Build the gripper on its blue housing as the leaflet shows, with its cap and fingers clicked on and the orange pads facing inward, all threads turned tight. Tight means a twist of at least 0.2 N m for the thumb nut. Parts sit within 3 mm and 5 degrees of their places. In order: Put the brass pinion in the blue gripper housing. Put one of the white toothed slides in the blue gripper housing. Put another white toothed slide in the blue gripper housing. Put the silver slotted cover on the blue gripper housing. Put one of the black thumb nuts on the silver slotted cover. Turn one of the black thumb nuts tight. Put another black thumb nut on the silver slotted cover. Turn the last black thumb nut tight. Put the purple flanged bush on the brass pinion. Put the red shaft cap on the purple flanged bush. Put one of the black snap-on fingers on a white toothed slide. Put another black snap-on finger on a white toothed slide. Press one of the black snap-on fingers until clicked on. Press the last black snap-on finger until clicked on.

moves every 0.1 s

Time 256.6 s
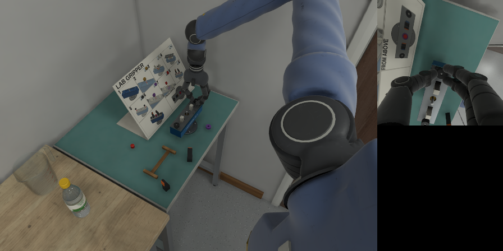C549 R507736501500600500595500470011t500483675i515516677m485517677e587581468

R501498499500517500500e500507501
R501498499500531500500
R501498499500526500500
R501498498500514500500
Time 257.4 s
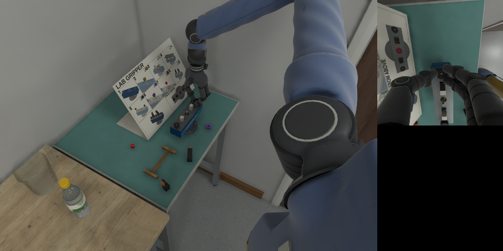C549 R507736501500600500580500440011t500483675i515515677m485517677e588583468

R501498498500530500500
R501498498500525500500
R501498498500514500500i500487495m500484494
hold
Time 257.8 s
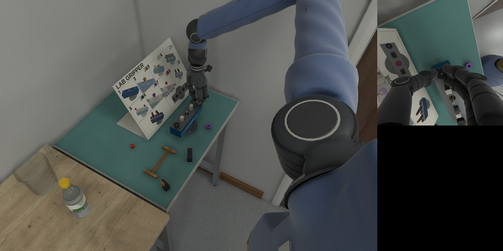C549 R507736501499600500557500418011t500483675i515515677m485518678e590585468

R500498497
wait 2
Rt500510496i500494498m500491497
R500497497t500499500i500499500m500499500
Rt500499500i500502500m500501500
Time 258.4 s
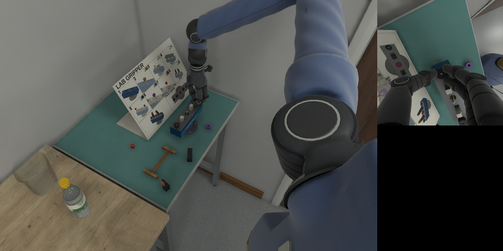C549 R507736501500600500556500417013t500481676i515515678m485519678e590585468

R500498498500498500500t500498500i500503500m500503500
R499498498500481500500t500498500i500504500m500503500e492501502
R499498497500463499500
R499498497500454499500i500502500m500501500e489494502
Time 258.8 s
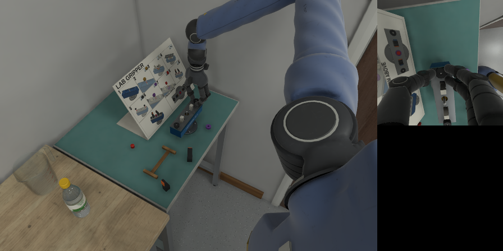C549 R507735501500600500576500435019t500479676i515518678m485522678e589583468

R499499498500452500500
R500499498500453500500e489495502
R500499498500454500500t500501499i500499499
R500498498499453500500e488495502
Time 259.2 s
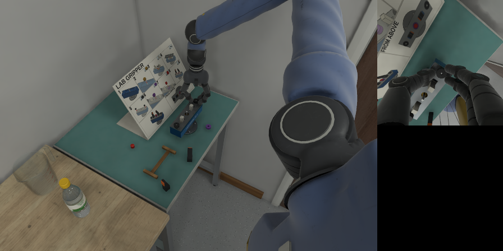C549 R507736500500600500600500510019t500479676i515520678m485522678e586579468

R501498498500456500500
R500498498500473501500
R501498498500490500500
Ri500499500
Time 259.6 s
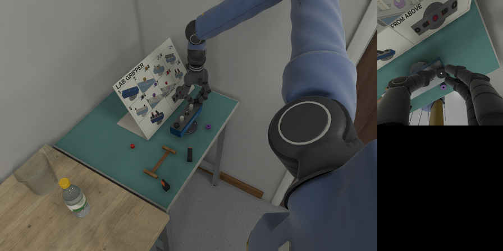C549 R507735500500600500591500542019t500479675i515520677m485522678e584577468

hold
Ri500498500
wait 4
R500499499t500502501i500501500m500495500
hold
R500499499t500499501
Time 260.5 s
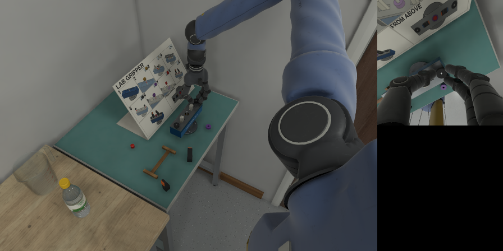C549 R507735500500600500591500542017t500480676i515520678m485520678e584577468

R500499499500501500500t500502499i500497499m500498499
R500500499500505500500t500510496i500490497m500492497
R500499499500511500500t500512495i500490497m500491496
R500499498500520500500t500513495i500490497m500489496e502509501
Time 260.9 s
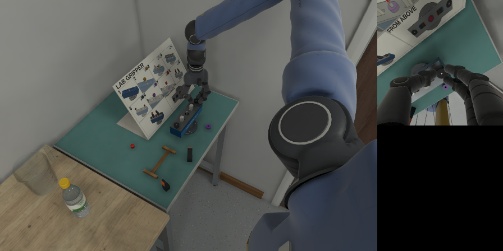C549 R507736500500600500594500534014t500481675i515518677m485519678e584577468

R500499498500527501500t500513495i500490497m500489496
R500498498500531501500t500514494i500489496
R500499497500531500500t500515494i500488496m500488496
R500499496500529500500t500516493i500487495m500486495e497510502
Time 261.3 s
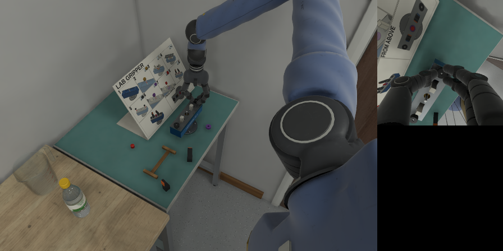C549 R507735501500600500599500487010t500483675i515515677m485517677e586580468

R499499496500526500500t500517492m500484494e498511502
R499500496500519500500
R499500496500511500500t500516493i500490496m500485494
Rt500511495i500493497m500488495
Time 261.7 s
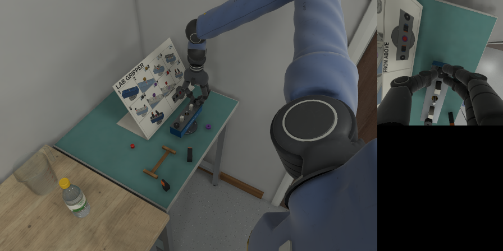C549 R507735501500600501594501465010t500484674i515514676m485518678e588581468

R499501495499503500500t500508497i500497498m500490496
Rt500504499i500499500m500493497
Rt500500501i500503501m500496498
Rt500499500m500497499
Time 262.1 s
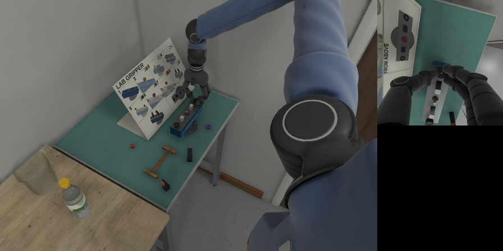C549 R507735501500600501593501464012t500482675i515515676m485519678e588581468

Rt500501500i500501500m500499500
Rt500501499m500501500
Rt500499499i500502500m500502500
Rt500498499i500504500m500503500
R498500495t500496500i500505500m500504500
Rt500492501i500512502m500506500
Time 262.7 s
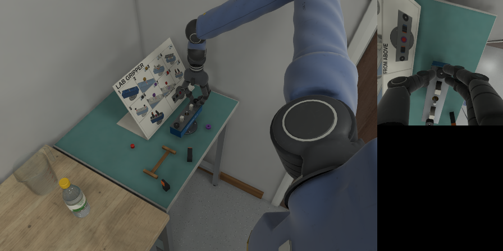C549 R507735501500600500593500463018t500479674i515516675m485523678e588581468

Rt500491502i500514503
Rt500494502i500516504
Ri500509502
Ri500501500
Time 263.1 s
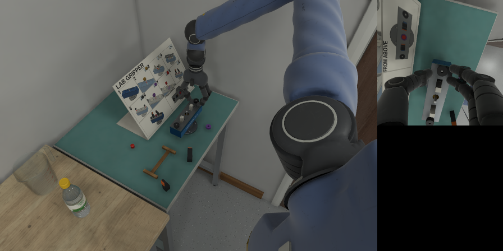C549 R506735500500600500593500463035t500471676i515531679m485527678e587582468

R501499500i500497499
R502496499
R503486496503504501500i500497500
R506475491507510502500
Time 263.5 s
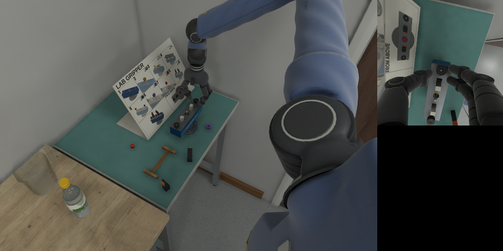C549 R507732499499600503591502459033t500471676i515528678m485527678e590580468

R514474478514521506500e539490487
R522480466519530509500e545492484
R526497461514537511500e536500487
R525514462506541511500e522507493
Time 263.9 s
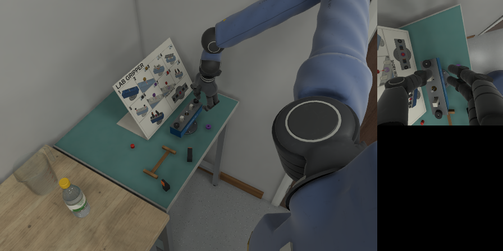C549 R516727486493596525561524425033t500472676i515527678m485527678e607576461

R521532469496542509500e504518501
R516541476490540507500e496522505
R509539485491531505500
R505529492496518503500
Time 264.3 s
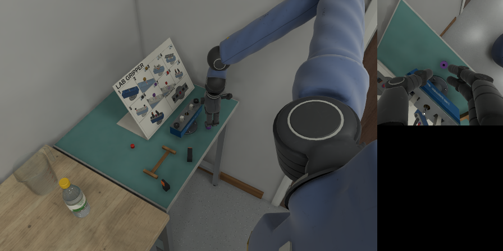C549 R522744478496598519514519403033t500472676i515527678m485527678e607584462

R502516495498509501500
R501506497
R501501498500501500500
hold
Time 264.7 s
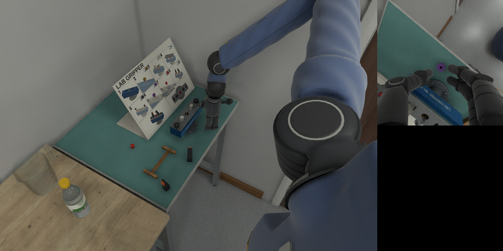C549 R523747477496598518508518402033t500472676i515527678m485527678e605586464

hold
hold
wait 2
R499498499
hold
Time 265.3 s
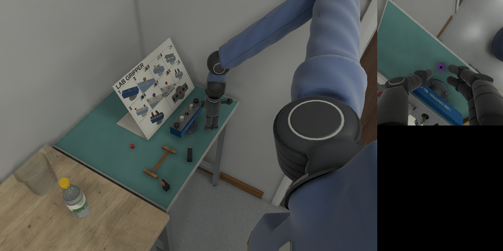C549 R522747477496598518508518402033t500472676i515527678m485527678e604586464

R499499499
hold
hold
R500507503493500499500
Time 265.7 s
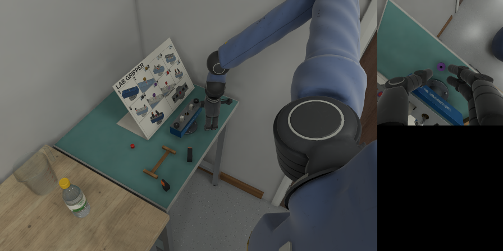C549 R522748477496598517508517402033t500472676i515527678m485527678e604586464

R501516506486500498500e483511507
R500519507487500498500e479513508
R500518504492500498500e481511507
R500515501496500499500
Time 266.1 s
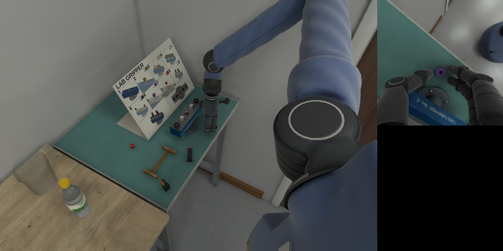C549 R522756479499600501509501400033t500472676i515527678m485527678e598590466

R501510499
R500505498
R500501499
hold
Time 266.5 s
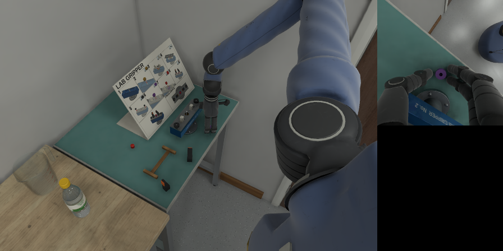C549 R523758479499600500508500400032t500471676i515526678m485526678e596591467

Ri500502501m500501501
R500501499
R500499499
R500498499
R500497498
hold
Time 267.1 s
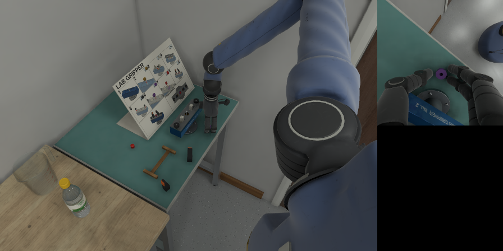C549 R523758479499600500508500400033t500471676i515527678m485527678e596590467

hold
Ri500500499
Rt500504500i500495500m500495500
Rt500512500i500487500m500487500
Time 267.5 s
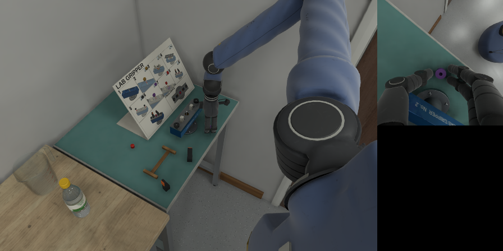C549 R523758479499600500508500400030t500473676i515526678m485525679e596590467

Ri500488500
Rt500503499i500498499m500497499
R500499499t500505498i500497498m500496498
hold
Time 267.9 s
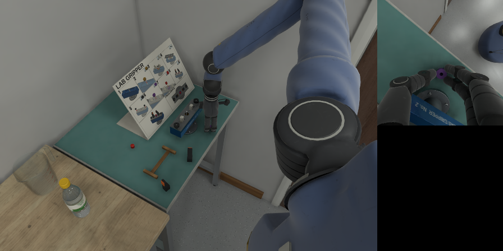C549 R523758479499600500508500400015t500481676i515518677m485518678e596590467

hold
Rt500503499m500496499
Ri500497499
hold
hold
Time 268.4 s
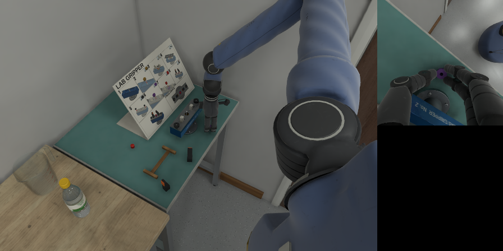C549 R523758479499600500508500400014t500481676i515518677m485518678e596590467

R499489492502499500500
R497481482505497501500
R497479468513493502500e515494495
R496481457519490504500e511496496
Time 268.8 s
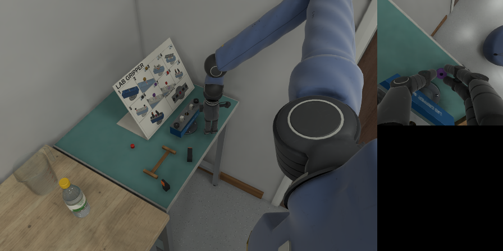C549 R521751470496599513515514402014t500481676i515518677m485518678e601588465

R493480449517487503500e502496499
R491478446512484501500e493498502
R487475446507482499500e488500504
R483473448502480497500e485501505
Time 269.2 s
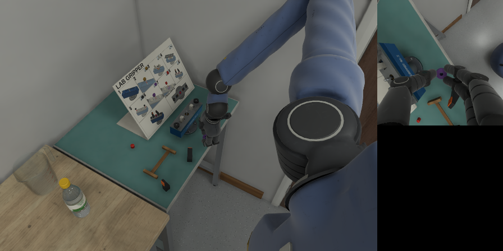C549 R518742450490596527535529411014t500481676i515518677m485518678e600586465

R476468463500479496500e487499504
R471463481501479496500e490499503
R470467511502479495500e500499500
R472475537502480495500e505498498
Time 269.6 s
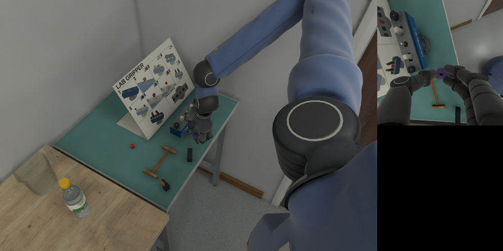C549 R505727445488596526565528429014t500481676i515518677m485518678e597585466

R477484552500481494500e505498498
R481491555496483493500e500500500
R484496554489485491500e491503503
R487500547484488491500e479505506
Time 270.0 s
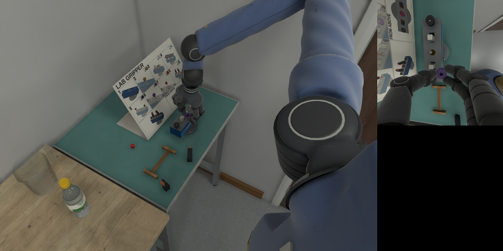C549 R498725466493598516582515444014t500481676i515518677m485518678e596585466

R489506536486492493500e476508507
R492511525491495496500
R496508512496497498500
R500501503
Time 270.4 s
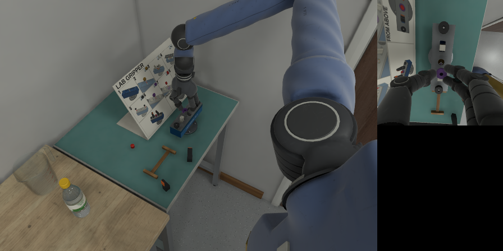C549 R494729478500600500587500451014t500481676i515518677m485518678e588587469

hold
hold
hold
hold
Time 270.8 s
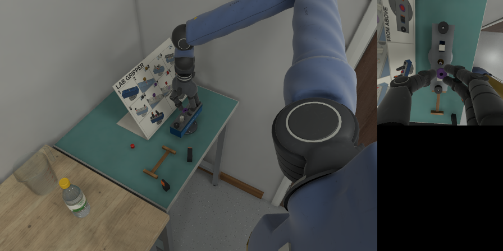C549 R495729477499600500587501451014t500481676i515518677m485518678e588587469

hold
R500499500
R501499499
hold
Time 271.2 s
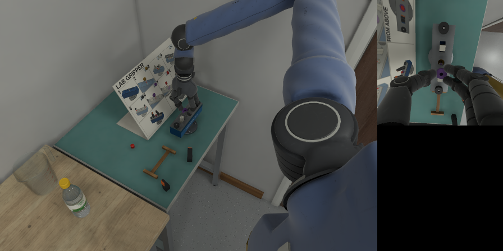C549 R494729478499600500587501451014t500481676i515518677m485518678e588587469

hold
hold
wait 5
R502499504
R504500509
